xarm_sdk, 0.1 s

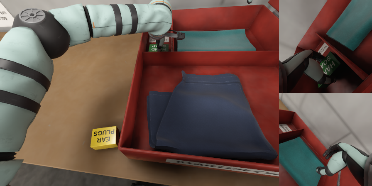R 789 -143 1007, 3 1 -100, 97 23 4, 36, tips 13 15 104, 18 63 105, 3 64 105. L 735 113 827, -1 9 -100, -99 -13 0, 49, tips 13 -9 105, 17 -70 105, 4 -71 105. Base. Head 17 34. Camera 259 26 1173, 54 24 -81, 28 -96 -10
right.set_servo_cartesian([788.6, -143.4, 1006.7, 178.0, -0.1, 103.4])
right.set_gripper_position(378)
right.move_thumb(12.9, 15.0, 104.4)
right.move_index(17.7, 63.5, 105.2)
right.move_middle(3.3, 63.6, 104.9)
left.set_servo_cartesian([735.4, 113.2, 827.4, -180.0, 5.0, -82.5])
left.set_gripper_position(517)
left.move_thumb(12.6, -9.0, 104.6)
left.move_index(17.4, -70.3, 105.2)
left.move_middle(3.6, -71.0, 104.9)
base.move(0.0, 0.0, 0.0)
head.move(17.2, 34.4)

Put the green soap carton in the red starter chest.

right.set_servo_cartesian([788.8, -143.1, 1006.3, 178.0, -0.1, 103.4])
right.set_gripper_position(381)
right.move_thumb(12.8, 15.1, 104.4)
right.move_index(17.4, 64.3, 105.2)
right.move_middle(3.5, 64.1, 104.8)
left.set_servo_cartesian([735.7, 112.9, 825.7, -180.0, 5.0, -82.5])
left.set_gripper_position(367)
left.move_thumb(12.6, -17.0, 104.6)
left.move_index(17.4, -64.3, 105.1)
left.move_middle(3.6, -68.0, 104.9)
